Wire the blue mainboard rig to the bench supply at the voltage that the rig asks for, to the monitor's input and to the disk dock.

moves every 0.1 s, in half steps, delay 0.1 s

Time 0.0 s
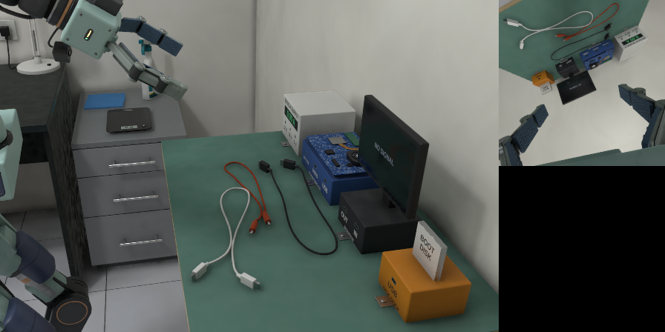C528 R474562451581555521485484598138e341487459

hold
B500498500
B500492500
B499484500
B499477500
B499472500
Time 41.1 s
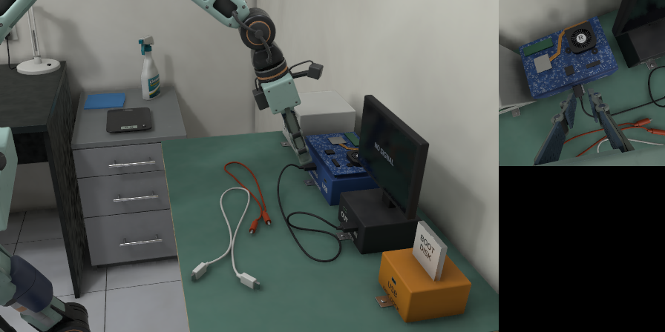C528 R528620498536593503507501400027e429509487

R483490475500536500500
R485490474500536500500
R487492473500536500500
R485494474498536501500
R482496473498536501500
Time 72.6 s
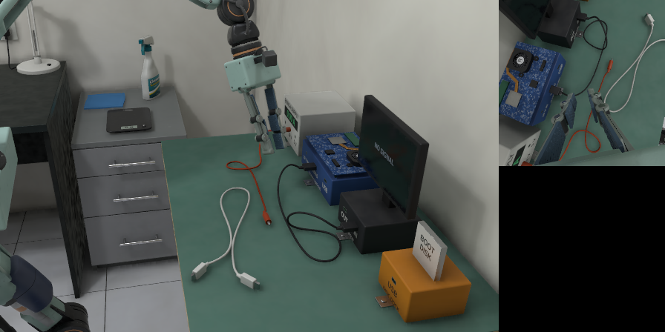C528 R513616493527591469424500435027e415515510

R492510435493536495500
R493512436494536496500
R490516436494536496500
R492520439492534497500
R492524444493532499500
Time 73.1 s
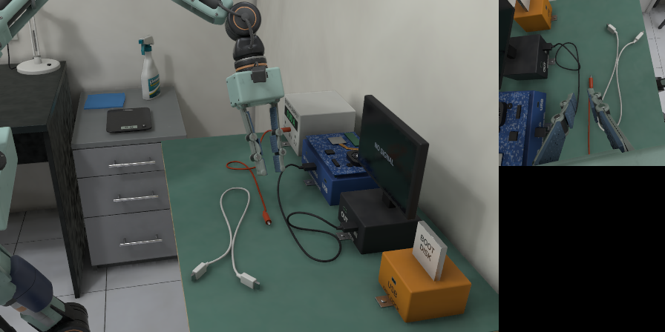C528 R511620476517588456406500465027e419523514

R496532455495524498500
R496534469497516499500
R496528484
R500520496500502500500
hold
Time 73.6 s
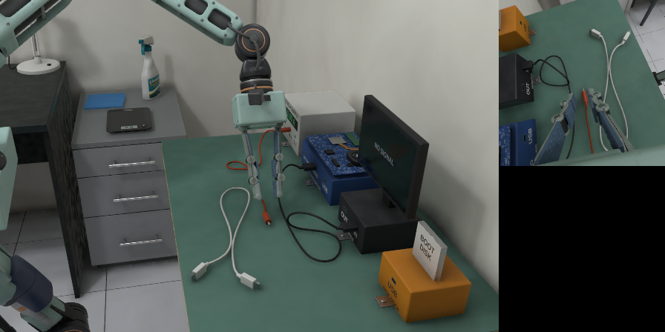C528 R510628468511587452402500478027e424529514

hold
hold
R499512498
R498526496
R498536496
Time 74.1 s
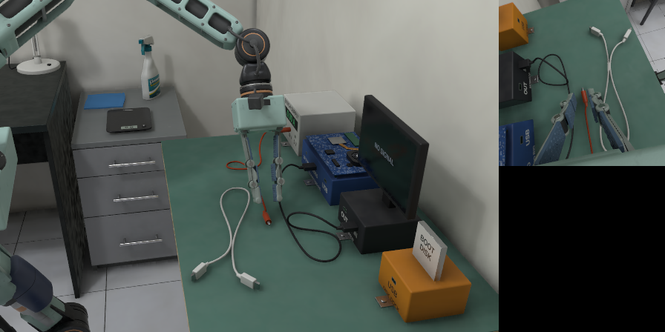C528 R510631468511587452402500478027e425530515

R500538496499502498500
R499530498
R500518500500500500500
R500508500
R500504500
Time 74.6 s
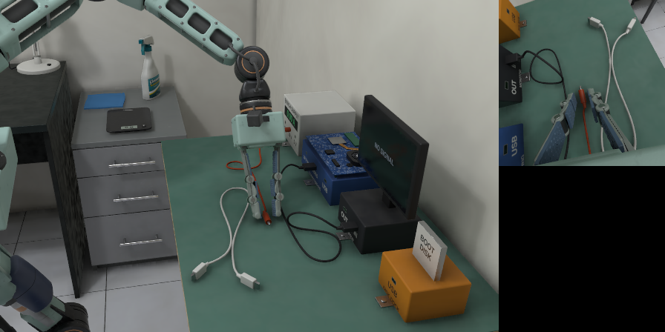C528 R510637467511587451402500479027e427534516

hold
hold
R500500500500500500473
hold
hold
hold
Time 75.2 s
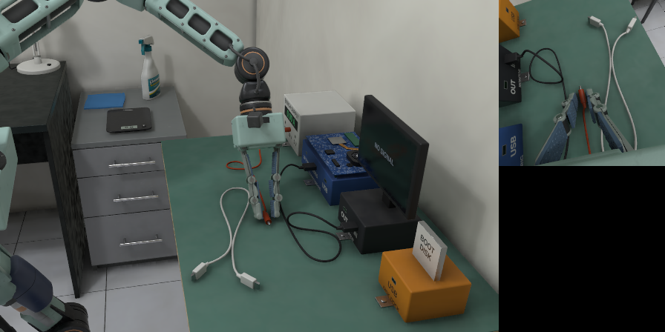C528 R510638468511587451402500479012e427534516

hold
hold
hold
hold
hold
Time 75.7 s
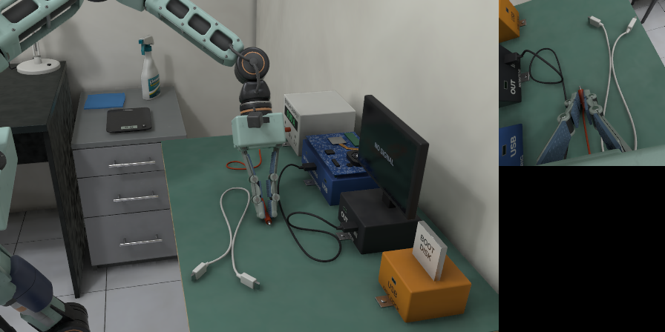C528 R510638468511587451402500479011e427534516

hold
R500498500
R500492500
R501484502
R501474506500494500500
R503464514500488500500
R504458522500480500500
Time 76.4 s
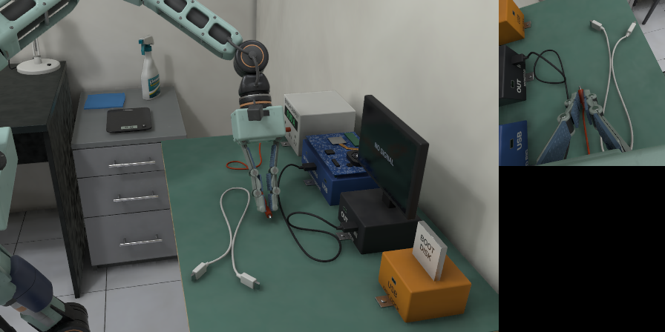C528 R510632469513587452403500474011e424530515

R509458531498472501500
R510462538498466501500
R509466540500464500500
R509468540500464500500
R509472540500464500500
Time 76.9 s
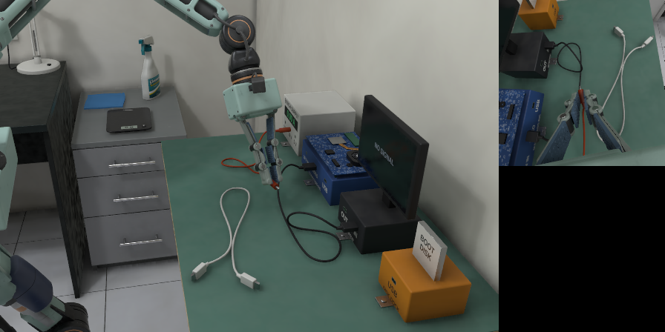C528 R512622479527586458416500446011e416520514

R511476539500464500500
R511480539500464500500
R509486540500464500500
R509490540500466500500
R512490541500464500500
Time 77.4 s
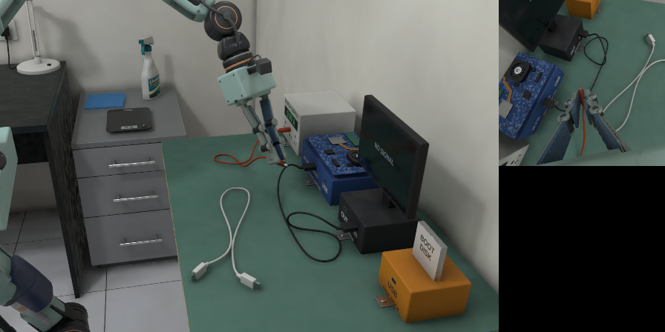C528 R515617489539586468437500423011e412513511

R511494539500464500500
R509498540500464500500
R509502540500464500500
R509506540500464500500
R509508540502464499500
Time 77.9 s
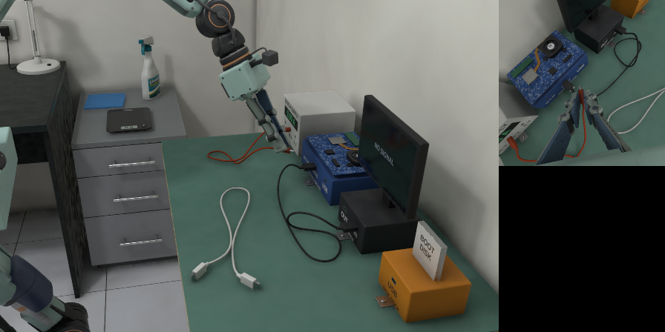C528 R517616500548586482466499406011e411508505

R509512540502464499500
R509516540500464500500
R509522540500464500500
R509526540502464499500
R507532537503466501500
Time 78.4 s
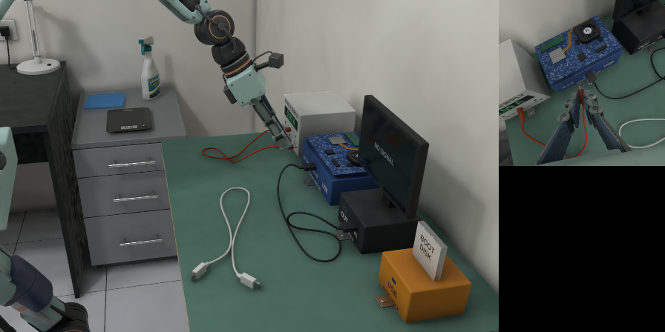C528 R520621512552585502504500400011e418506496

R505534533501470502500
R505528524500478500500
R503520514502488499500
R499510507502494499500
hold
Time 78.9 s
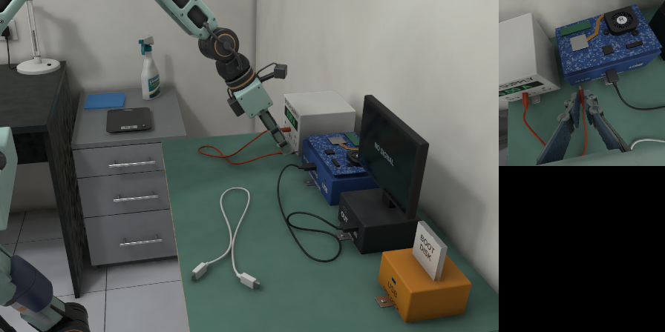C528 R521628518551585511521500402011e425508491

hold
hold
hold
R507500496
R514500493498498501500
R516502492
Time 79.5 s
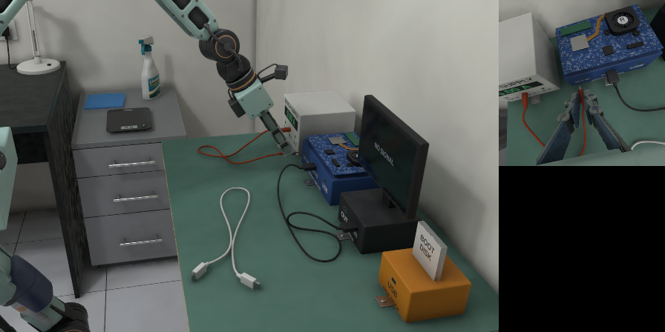C528 R523628517551585511522500402011e426508490

R517502494
R513500498
R511500499
R510500502
R511500504
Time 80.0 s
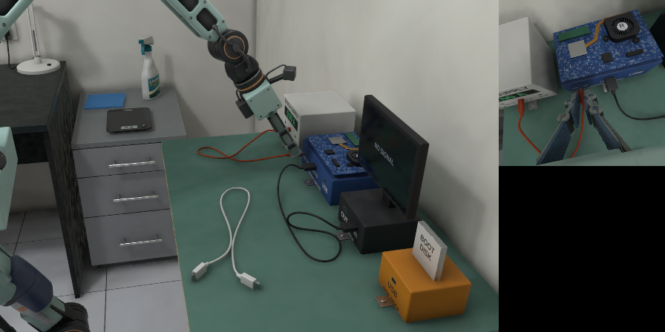C528 R526628517551586511522500402011e429510489

R508500503
R510500502
hold
hold
R513504503508500498500
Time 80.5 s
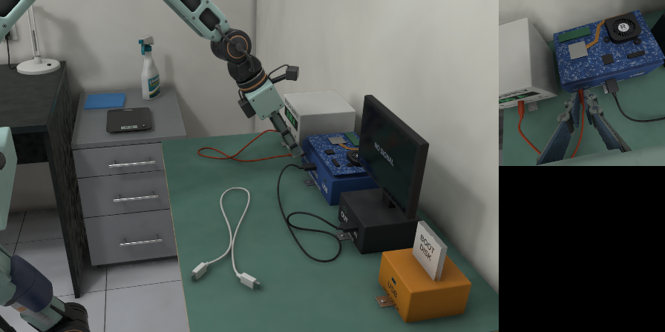C528 R527628517550586511522500402011e430510489

R517504503513500500500
R523506502519500502500
R529508504518502500500
R527508504504502496500
R526506507487500493500
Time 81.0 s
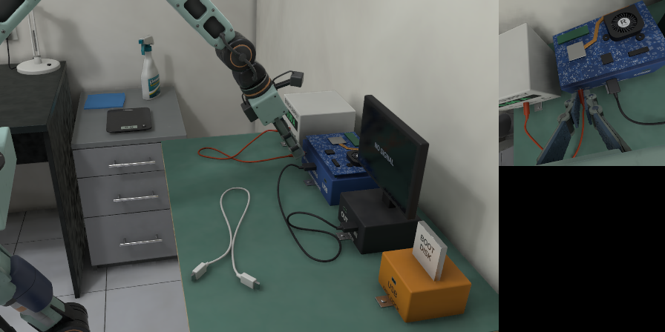C528 R528628517548585521522512403010e435510478

R525506510475500490500
R525504510472500489500
R525502510479498490500
hold
R526502503509498496500
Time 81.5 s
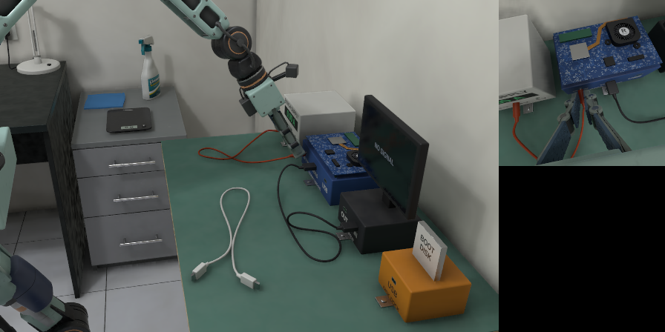C528 R527629518551586503521491403010e427514497

R526502503519498497500
R526502503516500496500
hold
hold
R522500504501502502500
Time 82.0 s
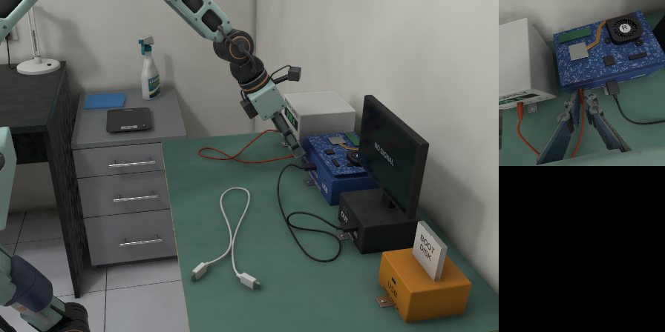C528 R528628517550586510522499402010e431511489

R517498503500502509500
R514498502504502512500
R513500500509500509500
R516502501517500507500
R521504501521502503500
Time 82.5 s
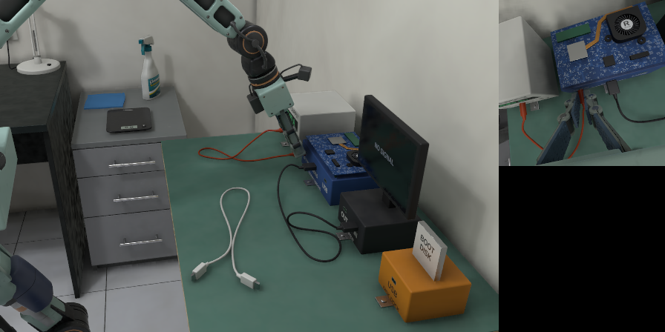C528 R528628517539591516522508403010e436512481

R523506502
R525506505497502495500
R522506509480500492500
R522506509470500490500
R521506510468500489500
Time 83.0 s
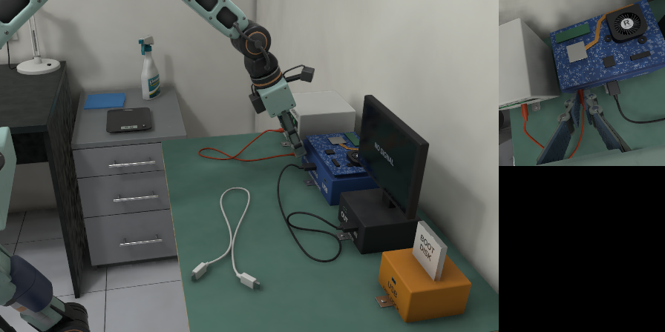C528 R529628517540591511521503402010e436513482

R520504508472498489500
hold
R520504504507498496500
R520504499520498499500
R520504499525500501500
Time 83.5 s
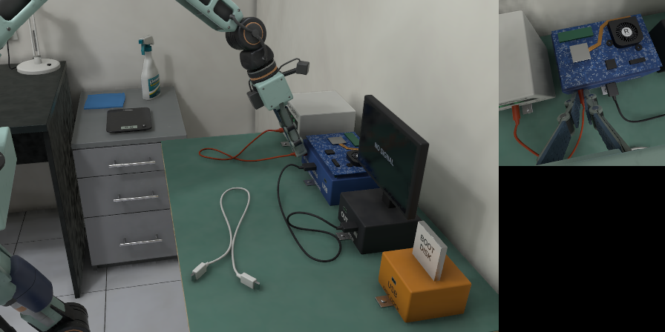C528 R529628518542591503522493403010e432515492

hold
hold
hold
R514502502
R507502501501500497500
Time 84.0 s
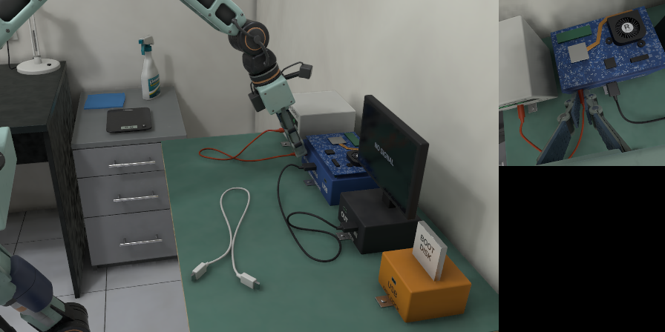C528 R529628518541591508521499402010e434514488

R503500501502500499500
R497500499
hold
hold
R497500499500500500514
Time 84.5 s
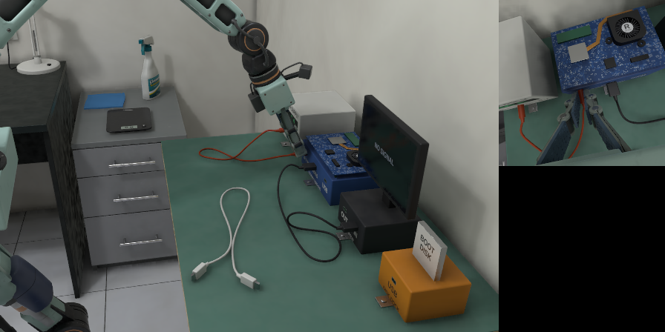C528 R529628518541591509521500402010e433513487

hold
hold
hold
hold
R497494499
R494486496
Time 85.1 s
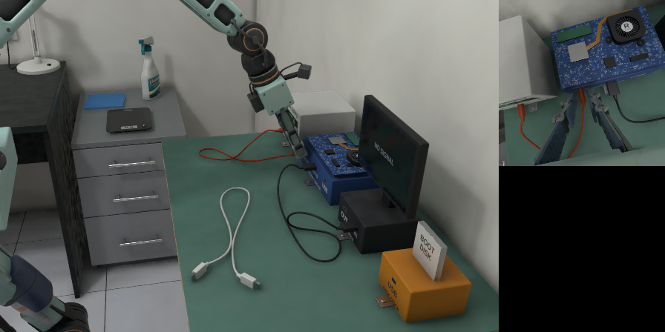C528 R528628517541591509521500402025e433512487

R489476487497504499500
R486466476495508498500
R480464456492512497500
R478468433489518496500
R478474415486524498500
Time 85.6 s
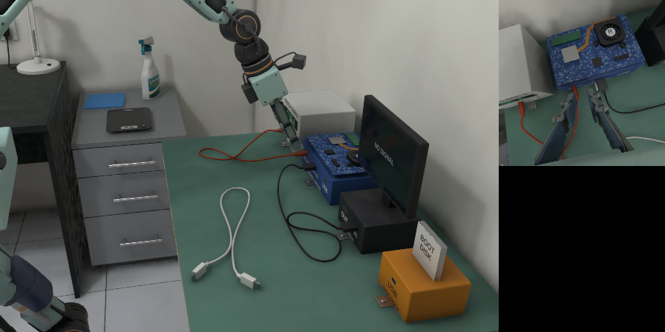C528 R524620510543590502514495401025e425506488

R478480406481528498500
R479484403481528498500
R478488402481528498500
R479494399480528501500
R478498402480528501500e490516534
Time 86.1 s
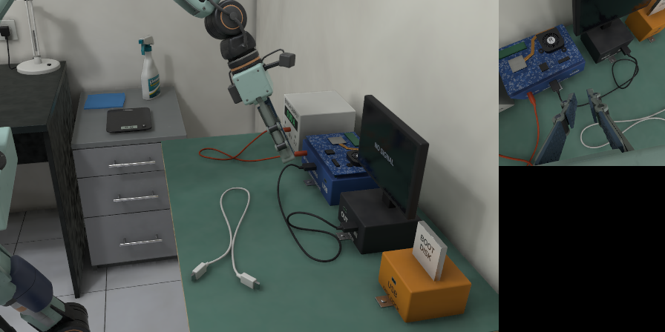C528 R519615486543588480491482402025e418503492

R478500402480528501500e497520535
R475502401479530504500e507522528
R476506398479530504500
R477510400480528505500
R476514402481526507500
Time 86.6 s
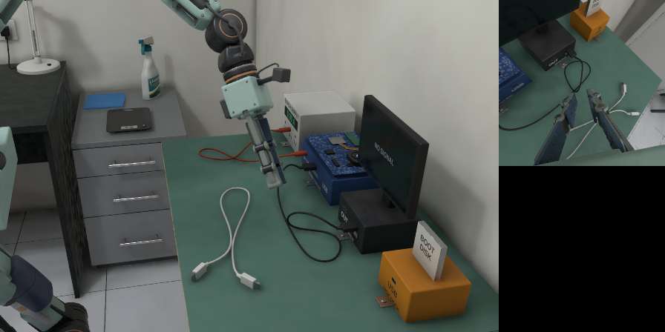C528 R512616456530582452465463414025e420510500

R476518402483526506500
R476526407483526506500
R480530419485524505500
R484536436489518505500
R489536456493512504500
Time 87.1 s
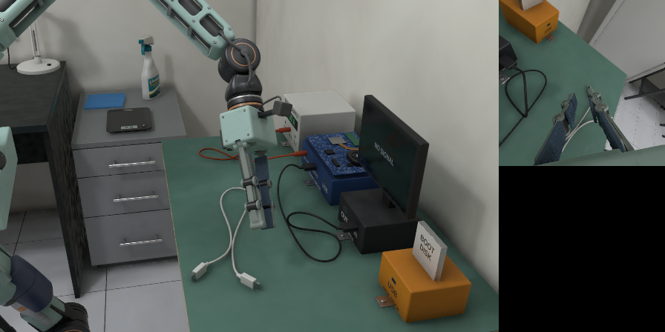C528 R506622433513576436450450430025e429519501

R494528479496506502500
R499520494
R500510500
hold
hold
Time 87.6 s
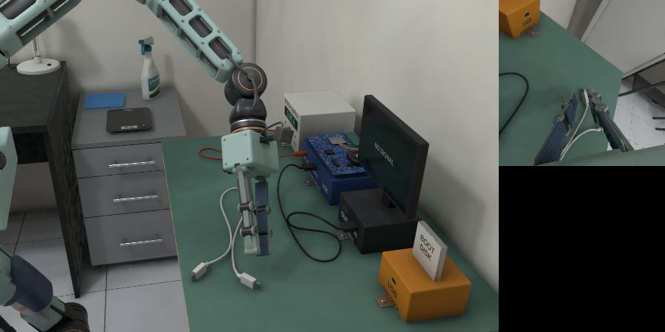C528 R505629427508574433447446434025e434525502

hold
hold
R493510495504500496493
R487518488510500493500
R486526485508500494500
R488528486504500496500
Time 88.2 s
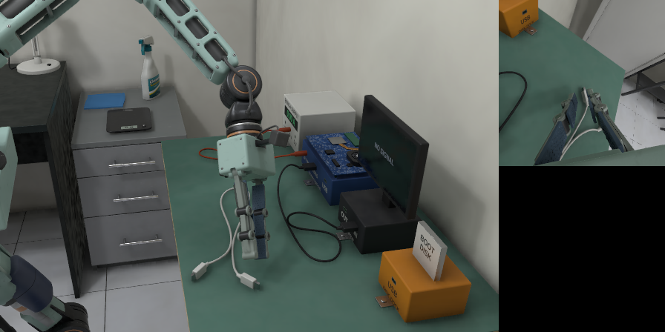C528 R503631425511576436445451432018e434524500

R491524491
R495516494
R494508492
R488506486502500499500
R487506482512500492500
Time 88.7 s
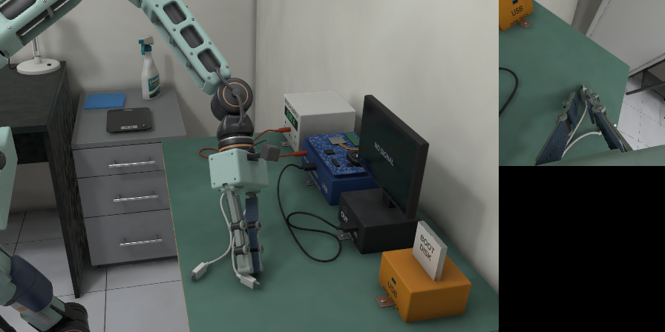C528 R501636423512577437444453432018e435524500

R487508484521500485500
R489508487528500479500
R490506489530500476500
R491506491530500476500
R492506493529500477500
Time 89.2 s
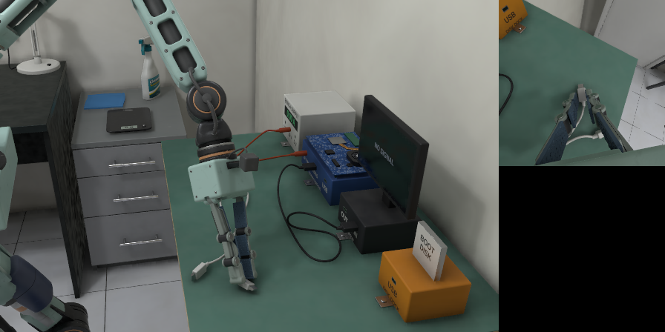C528 R498637419526585455439479424018e433509482

R495506494524500481500
R496504496518500487500
hold
hold
hold
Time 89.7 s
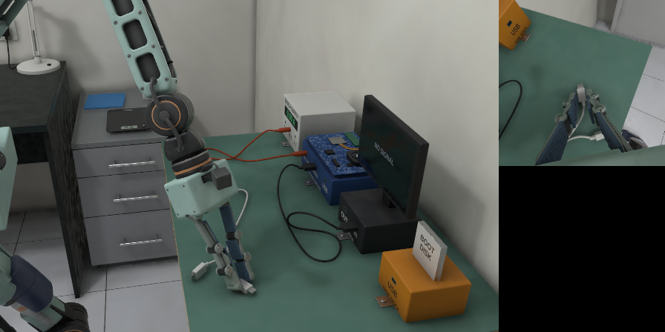C528 R497637418538587469437500422018e431503467

R500502500500500500491
R500500500500500500491
R500500500501500502491
hold
hold
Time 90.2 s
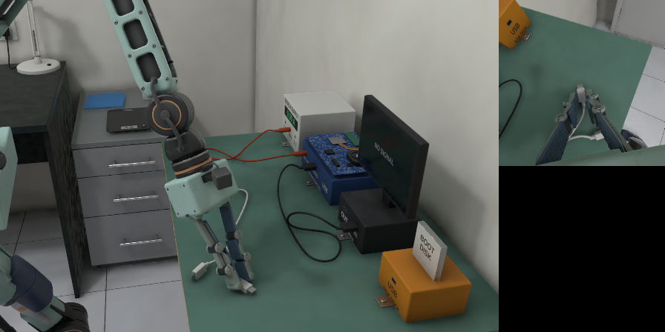C528 R497637418537588469437499422016e431503466

hold
R500496500
R500490500
R504478507500498500500
R509464518499494498500
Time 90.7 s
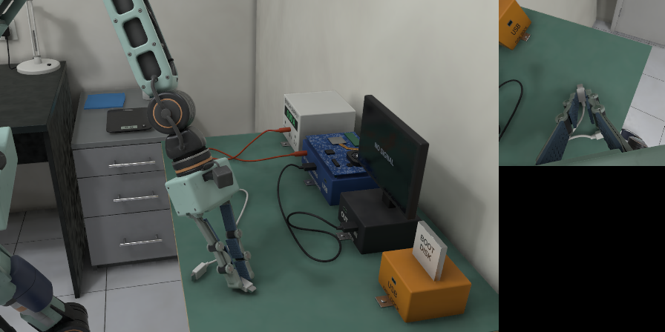C528 R497636418537588469437499422016e429501466

R517454534501486497500
R524450553502478499500
R534450568502472499500
R537454580502468499500
R539462583502464499500
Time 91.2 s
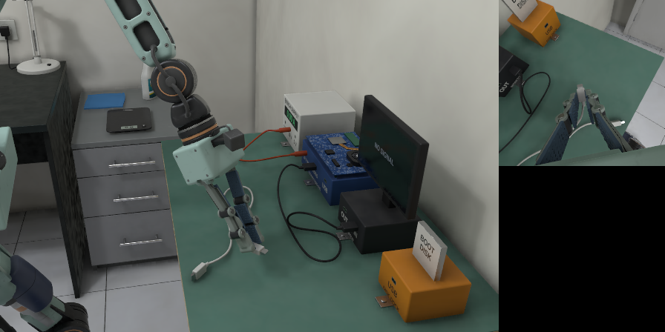C528 R503623432543587478453501412016e419494465

R540470585504464498500
R543478586504464498500
R541486587504464498500
R540496589504462498500
R539504588504462498500
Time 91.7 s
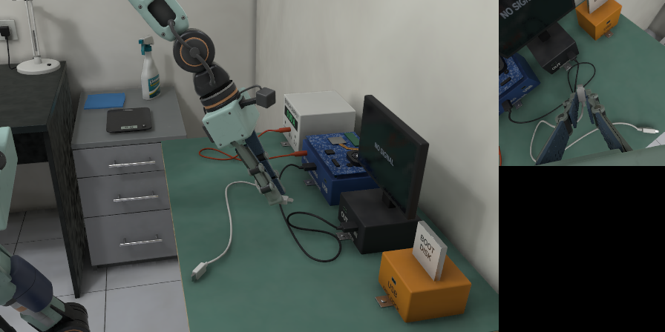C528 R514616455549587495485503401016e419493459

R541516587504464500500
R540526585504464500500
R536536581504466498500
R530542570504472498500
R524540553504478498500
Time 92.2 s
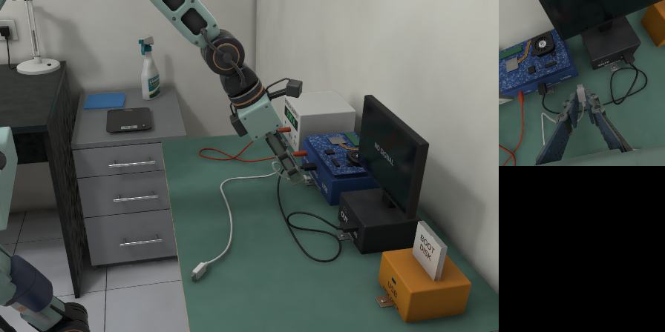C528 R525622478548587513518505402016e432502453

R514530533504486498500
R505516515502492499500
R501506506
hold
hold
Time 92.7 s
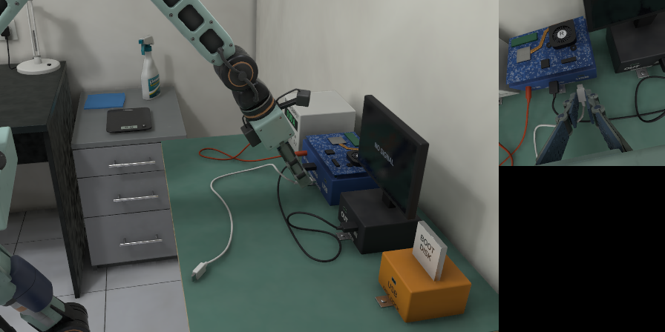C528 R528628485547586519528506404016e436506451

hold
hold
R510500497498504501500
R521500496496506502500
R521500498
R515500499497502499500
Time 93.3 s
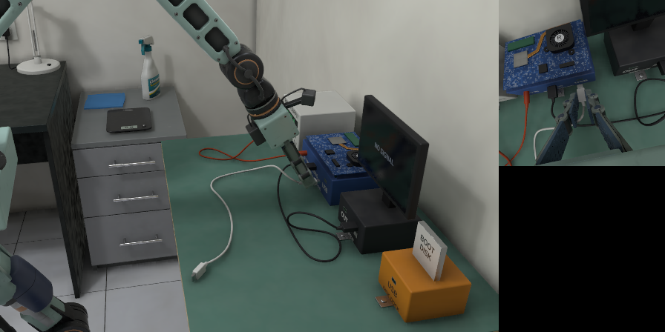C528 R531628484546587516525505403016e437507454

R513500500
R513500503
R511500504
R511502504
hold
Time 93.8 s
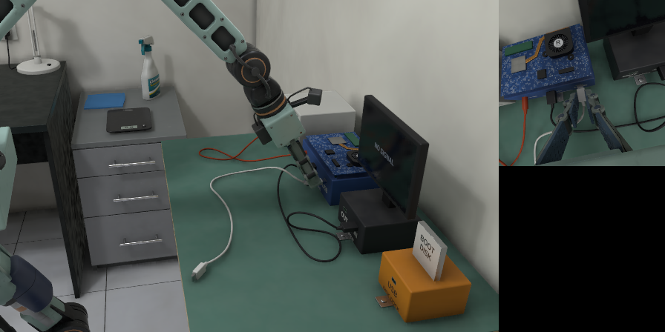C528 R533627485547587515525504403016e438508455

hold
hold
R513502503
R517504503
R521504505
R524504504
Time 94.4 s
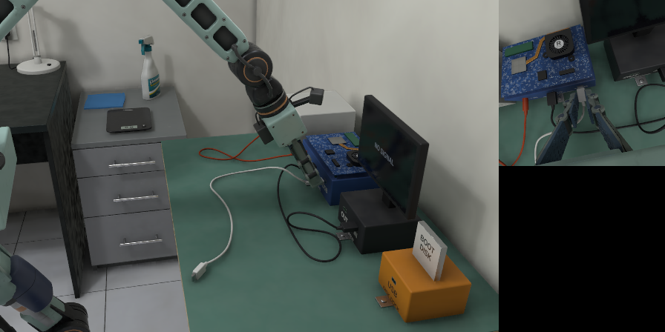C528 R534627485546587515525504403016e439509455

R527506505
R528506506500502496500
R528506506
hold
hold
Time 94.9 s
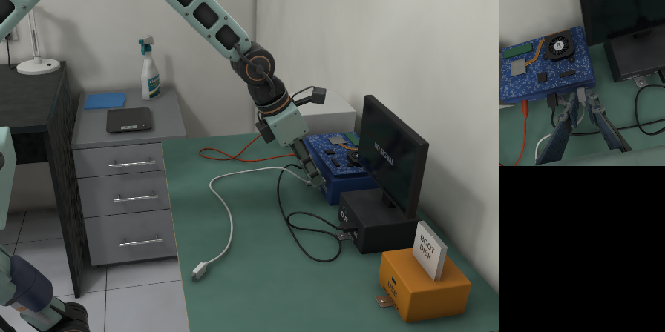C528 R535627485546588514524503403016e440509456

hold
R521508503503498492500
R519508502504498489500
R520506504502502495500
R521504505498506501500
